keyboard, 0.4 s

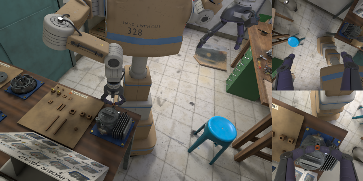R -44 681 507, 0 100 0, 100 0 -2, 10, tips 0 -14 130, 0 12 130. L 341 305 528, 0 100 0, -100 0 -9, 126, tips 0 75 146, 0 -74 147. Base. Camera 790, 8 74 67, 99 -10 0

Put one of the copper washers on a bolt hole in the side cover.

R> d2 f10 s2 k1 x10
